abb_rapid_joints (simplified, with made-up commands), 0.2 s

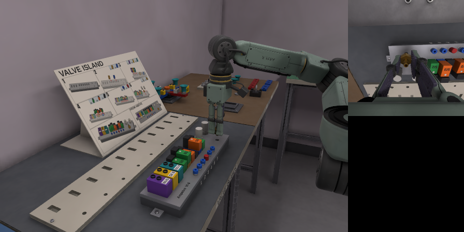R joints 92 103 -67 119 -67 103 -146, 557 -190 78, 0 0 -100, 4 100 0, 24. Torso joints 576. Base. Camera 333 535 425, 43 -82 -38, -89 -46 -2
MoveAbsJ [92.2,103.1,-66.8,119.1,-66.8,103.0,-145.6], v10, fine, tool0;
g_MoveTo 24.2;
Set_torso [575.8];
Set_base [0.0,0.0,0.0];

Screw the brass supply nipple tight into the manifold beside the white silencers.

MoveAbsJ [92.3,101.9,-67.7,120.2,-68.0,102.5,-147.1], v60, fine, tool0;
g_MoveTo 14.7;
